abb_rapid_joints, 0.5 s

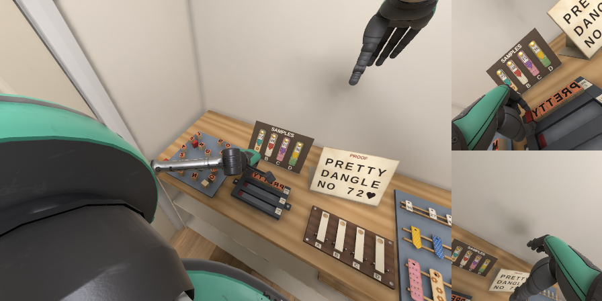R joints 110 11 -85 77 -109 86 -115, 553 52 1225, 0 0 -100, 100 0 0, 96, tips 15 -12 123, 21 106 124, 4 106 125, -13 107 122, -28 104 102. L joints 11 52 -41 118 7 -63 63, 439 213 844, 10 0 -100, -99 -10 -10, 12, tips 15 -25 124, 15 -62 126, 7 -43 74, -10 -40 66, -21 -40 59. Torso joints 334. Base. Head 37 46. Camera 84 49 1389, 52 42 -74, 60 -80 -3
T_ROB_R: MoveAbsJ [110.1,11.2,-85.4,76.7,-108.6,86.3,-114.7], vmax, fine, tool0;
T_ROB_R: g_MoveTo 96.0;
T_ROB_R: Set_thumb [15.0,-12.0,123.1];
T_ROB_R: Set_index [21.1,105.6,124.2];
T_ROB_R: Set_middle [4.0,106.3,125.3];
T_ROB_R: Set_ring [-12.5,106.7,121.6];
T_ROB_R: Set_little [-28.1,104.4,102.2];
T_ROB_L: MoveAbsJ [11.5,51.8,-40.5,118.0,7.1,-62.9,62.6], vmax, fine, tool0;
T_ROB_L: g_MoveTo 12.4;
T_ROB_L: Set_thumb [14.6,-25.0,124.2];
T_ROB_L: Set_index [15.3,-61.6,125.6];
T_ROB_L: Set_middle [6.5,-43.1,74.0];
T_ROB_L: Set_ring [-10.1,-40.0,66.1];
T_ROB_L: Set_little [-21.3,-39.5,59.1];
Set_torso [333.9];
Set_base [0.0,0.0,0.0];
Set_head [37.2,45.9];

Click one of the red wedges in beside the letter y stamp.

T_ROB_R: MoveAbsJ [110.1,11.1,-85.4,76.6,-108.6,86.2,-114.7], vmax, fine, tool0;
T_ROB_L: MoveAbsJ [11.4,51.7,-40.6,117.7,7.0,-62.5,62.6], vmax, fine, tool0;
T_ROB_L: g_MoveTo 0.0;
T_ROB_L: Set_thumb [16.8,-47.9,117.3];
T_ROB_L: Set_index [19.0,-41.4,117.1];
T_ROB_L: Set_middle [6.6,-43.3,68.9];
T_ROB_L: Set_ring [-10.1,-40.0,60.8];
T_ROB_L: Set_little [-20.5,-40.6,55.3];
Set_base [-0.1,0.0,0.0];
